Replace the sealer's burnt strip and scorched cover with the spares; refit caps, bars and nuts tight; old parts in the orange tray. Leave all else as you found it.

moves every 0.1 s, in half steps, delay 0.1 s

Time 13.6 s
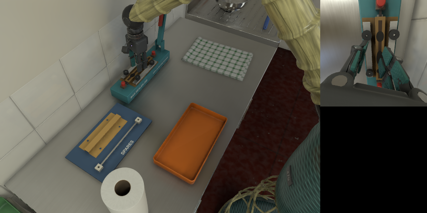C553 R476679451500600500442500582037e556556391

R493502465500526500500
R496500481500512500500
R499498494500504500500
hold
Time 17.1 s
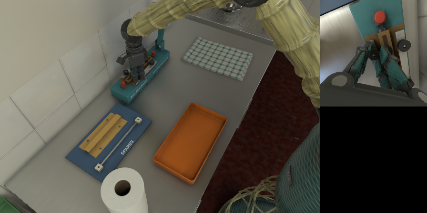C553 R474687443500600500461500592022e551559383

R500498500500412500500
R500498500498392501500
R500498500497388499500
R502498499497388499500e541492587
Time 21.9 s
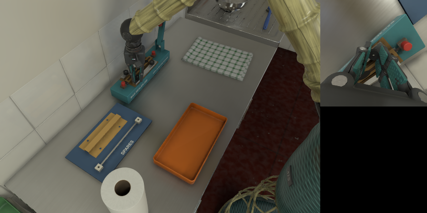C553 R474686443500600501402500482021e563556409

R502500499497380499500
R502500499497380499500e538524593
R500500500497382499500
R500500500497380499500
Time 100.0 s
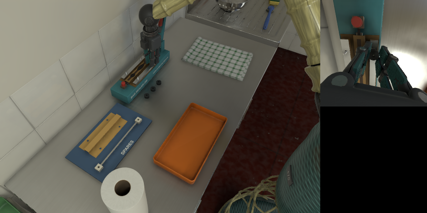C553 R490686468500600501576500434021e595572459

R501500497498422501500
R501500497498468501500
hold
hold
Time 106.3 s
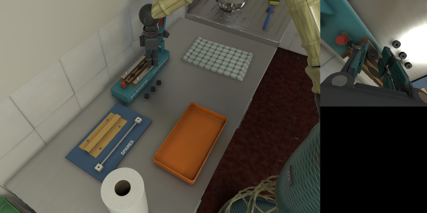C553 R490686468500600500496500400034e589564448

R500498500502620499500e455468427
R501498497502618499500
R501500497502618499500
R500500500502618499500
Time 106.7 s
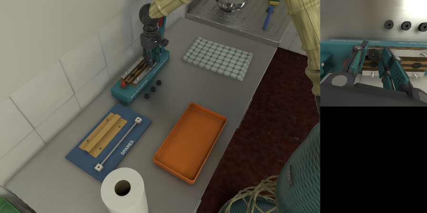C553 R491686468500600500413500450034e576556427

R499500498500618500500e449492425
R499498498500618500500
R502498499502618499500
R502500499502618499500e448506424
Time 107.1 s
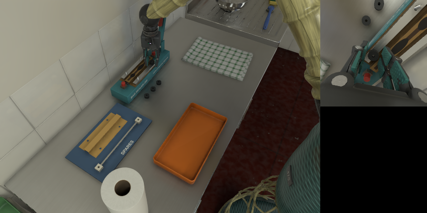C553 R490686468500600500407500536034e565555410

R499500498502608499481
R500500500500530500500
R500500500500436500500
R502498499498390501500
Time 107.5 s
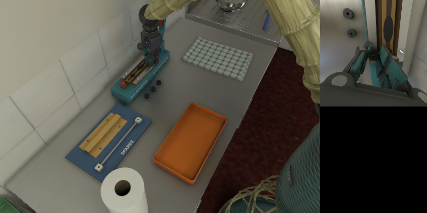C553 R490686468500600500431500572022e562555406

R502498499498380501500e559494586
R502498499498378501500
R502498499497378499500
R500498500497380499500
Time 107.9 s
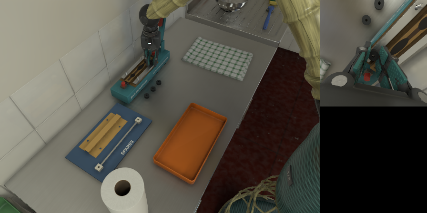C553 R490686468500600501400500491022e573555423

R499498498498382501500e554518584
R499498498498380501500
R499498498498380501500
R499498498498380501500e550536582
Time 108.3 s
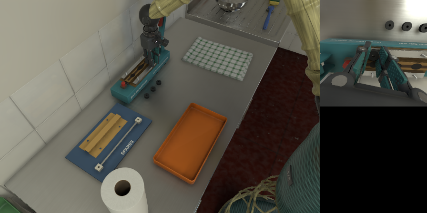C553 R491686468500600501445501417022e584559439

R499498498497382499500
R499498498496382500500
R499498498496382500500
R499498498497382502500e539550567
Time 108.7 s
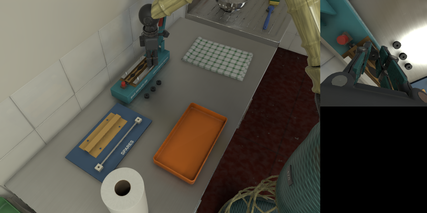C553 R491686468501600501520501402022e591565451

R501498497497382502500
R501498497497384499500e533552557
R501498497497388499500
R501498497497424499500
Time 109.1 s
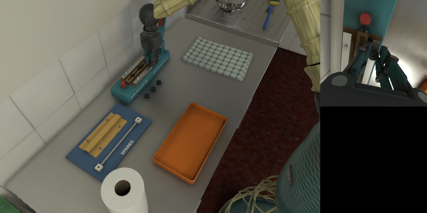C553 R490686468500600501588500453022e598575463

hold
R501498497498494501500
hold
hold
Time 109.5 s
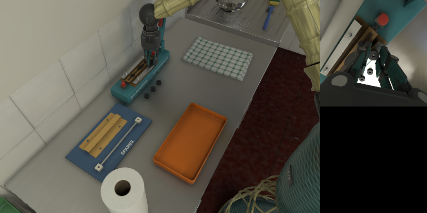C553 R490686468500600500599500485022e600580467

R501500497500548500511
R501500497500594500500
R501498497500610500500e476460459
R501498497500614500500
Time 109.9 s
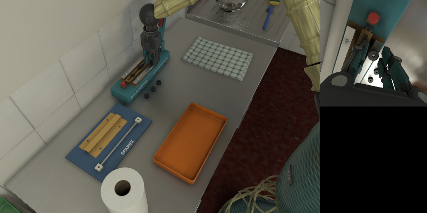C553 R490686468500600500588500453033e598575463

R500498500500616500500e470458448
R499498498502616499500
R501498497502616499500
R501498497500616500500e462462439
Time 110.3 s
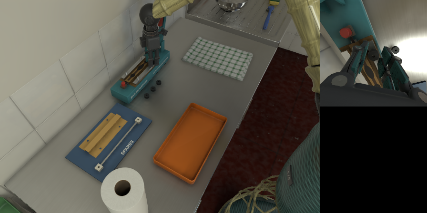C553 R490686468500600500521500402033e591566452

R500498500500616500500
R500500500500616500500
R499500498502614499500e456476428
R501498497502614499500
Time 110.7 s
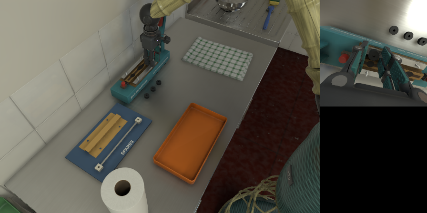C553 R491686468499600500438499421033e583558437

R502498499500614500500
R500498500500616500500
R499500498502616499500
R498498497502616499500e449498425
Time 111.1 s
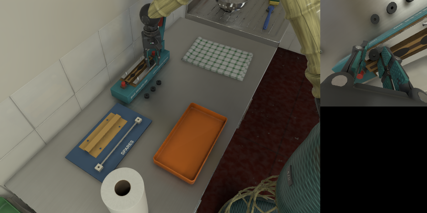C553 R491686468500600500400500496033e572555421

R501498497500616500500
R503500501500614500500
R500500500500616500500
R498500497502604499481
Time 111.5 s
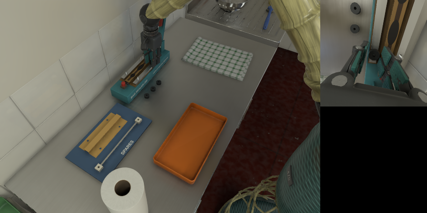C553 R491686468500600500433500574033e562555405

R499498498502528499500
R503500501500438500500
R504500500498392501500e553482575
R503500501497382499500
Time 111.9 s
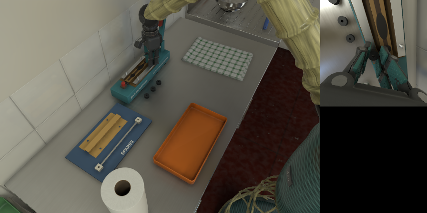C553 R490686468500600500451499587022e558556400

R502500499499380498500
R502500499498380501500
R502500499497382499500e559502589
R500500500497382499500
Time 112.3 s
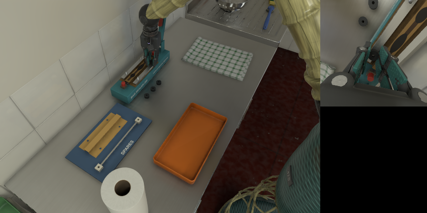C553 R490686468500600501402500517022e569554416

R500500500497382499500
R500500500497384499500
R500500500498382501500
R500500500498384501500e552532581
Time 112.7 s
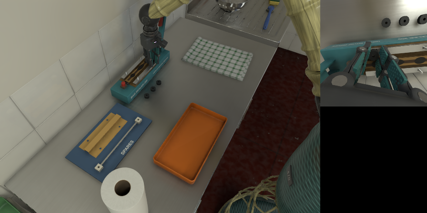C553 R491686468500600500424500435022e580557433

R500500500498384501500
R500500500498384501500
R499500498497384499500
R499500498497384499500e539548570
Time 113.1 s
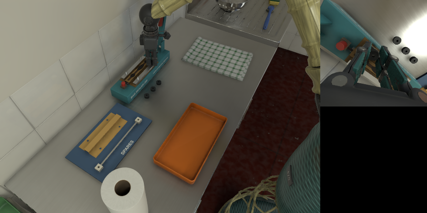C553 R491686468500600501500501400022e589564448

R499498498498384501500
R499496498497384502500
R501496497497386499500e530550552
R501496497500392500500
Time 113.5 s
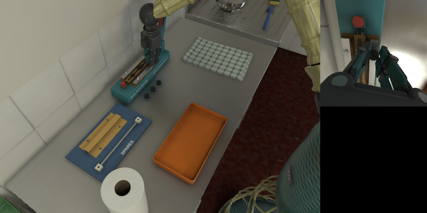C553 R490686468500600500577500436022e597573461

R499496498500426500500
R501496497500470500500
hold
hold
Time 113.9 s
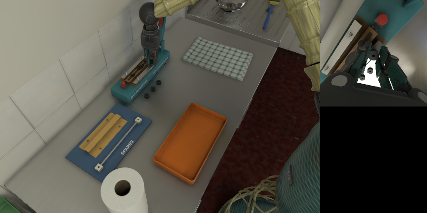C553 R490685468500600500599500485022e600579467

R499482498500522500500
R503468498500546500500
R521466488500574500500e514460476
R539476480500594500500
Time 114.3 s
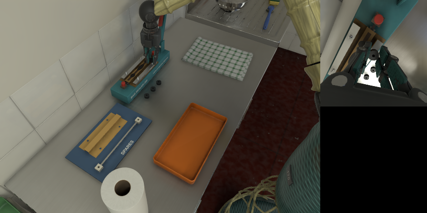C553 R491682468500600500595500469022e601576465

R553490476500604500500
R554502473499608498500
R544522477499608498500e494446446
R530542485501608497500e470458445
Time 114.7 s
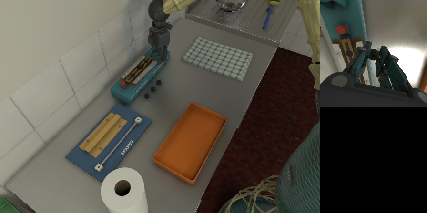C553 R501680463499600500548500412022e605563456

R517558493501608497500e446470443
R505562497500604500500e433482444
R500564500500584500500e435496457
R500560500500556500500e445510474
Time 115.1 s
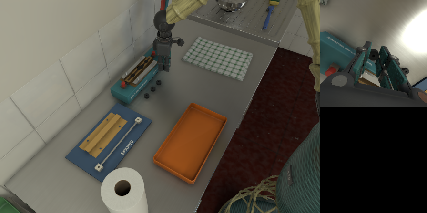C553 R505691461500600500471500404022e595556444

R502552499502530499500e462516490
R502542499e475516501
R499522498e488508503
Re498502501
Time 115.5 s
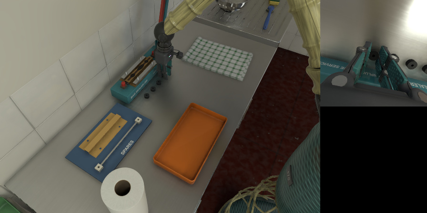C553 R505703462501600500446500416022e586559441

hold
hold
hold
hold
R502500499500500500511
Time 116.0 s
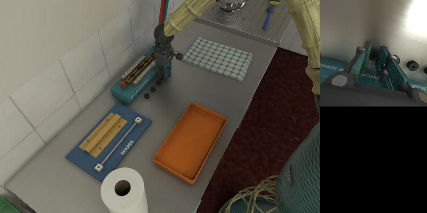C553 R505703461500600500446500416022e585560441

hold
hold
hold
R499484498
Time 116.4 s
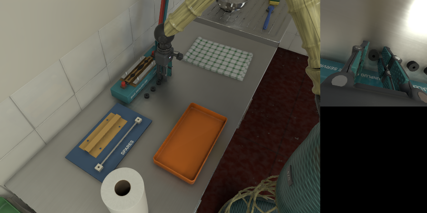C553 R505704461500600500446500416033e585560441

R499462498
R500434500501510502500
R500412500500526500500
R493412492500542500494
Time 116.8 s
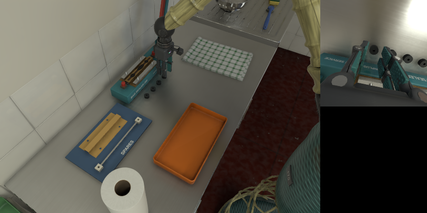C553 R505691462500600500439500421033e591553437

R483434482500556500500
R465460467500564500500
R446480451500566500500e441486423
R431490438499568498500e427496418
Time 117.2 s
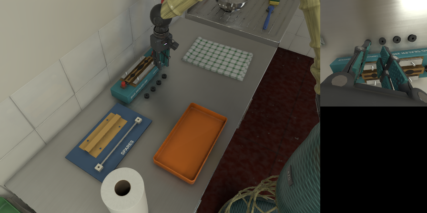C553 R500681457499600500413499451027e588548426

R426496432499566498500e422504414
R424500429500566500500e424510410
R424502429503566501500e428516408
R429500435501558502500e436518419
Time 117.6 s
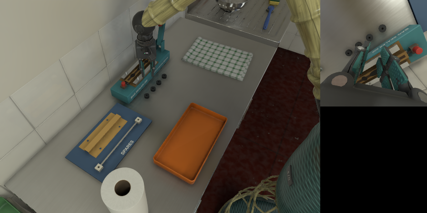C553 R484680442500600500400500499027e572548407

R439502443500546500500e447518434
R452506458500530500500e460518456
R467512471e474516476
R484512484e486510492
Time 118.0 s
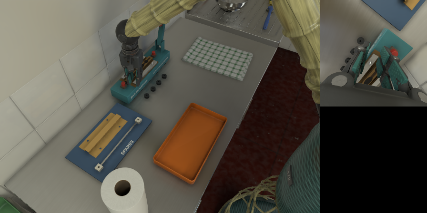C553 R471682430501600500404500529027e558553391

R494504494e496504500
Re502500503
hold
hold
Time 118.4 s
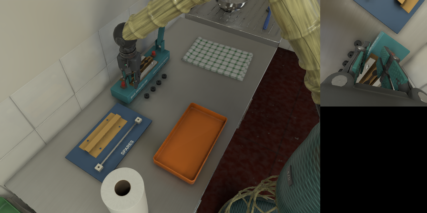C553 R470682429500600500404500528027e558554391

R500502500
R500506500
R500510500
R500512500
R501512502
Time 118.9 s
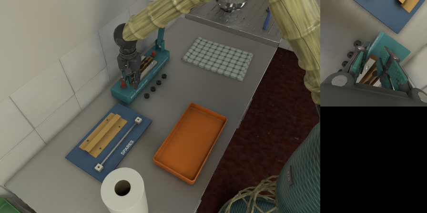C553 R470684430500600500404500528027e557554391

R503512501
R502510499
R499510498
R499510498
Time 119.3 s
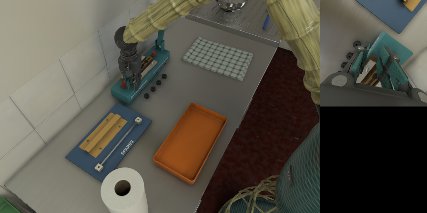C553 R470686430500600500404500528027e556555392

R500512500
R498510501
R497508502
R495504503
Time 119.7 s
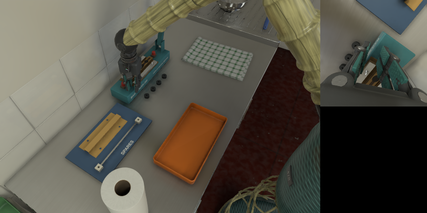C553 R470689430500600500404500528027e555556392

R495502503
R498500504
R500500504
R504500507500504500500
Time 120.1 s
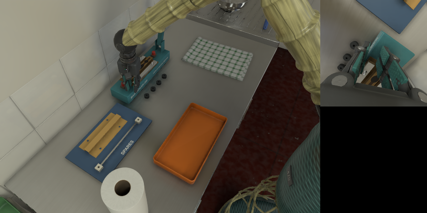C553 R469689431500600500404500528026e554557393

R506500510500506500500
R504500511500508500500
R504500511500516500500
R504500511500524500500
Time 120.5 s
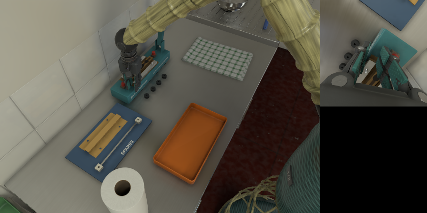C553 R470689432500600500405500532026e555557393

R503500510501526502500
R503500510501522502500
R504500511500518500500
R504500511500514500500
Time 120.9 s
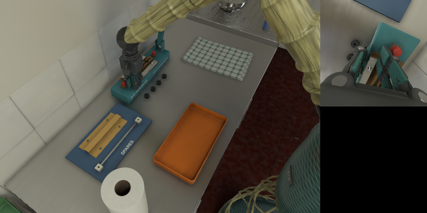C553 R471689434499600500412500548027e554557391

R504500511500508500500
R506498510
R506498510
R506500510
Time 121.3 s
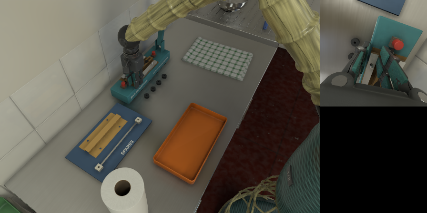C553 R472689437500600499416500554027e554558391

hold
R501500502
hold
hold
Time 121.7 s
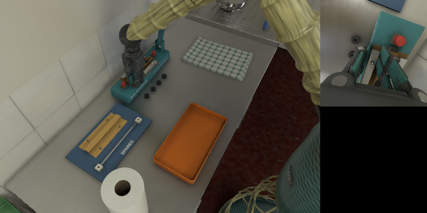C553 R473689438500600499416500554027e554557392

R514500524
R528500548502500499497
R537498564
R539498563500500500500
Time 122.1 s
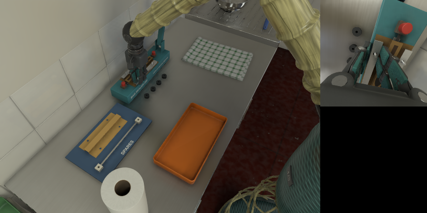C553 R477689445500600500416500554023e555557395

R532500551
R522500538
R510500522
hold
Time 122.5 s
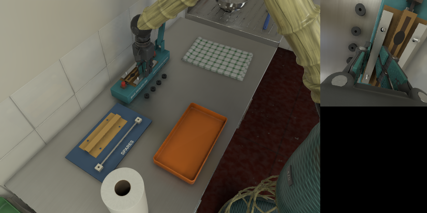C553 R483690455500600499416500554023e559556402

hold
R498498501500500500490
hold
hold
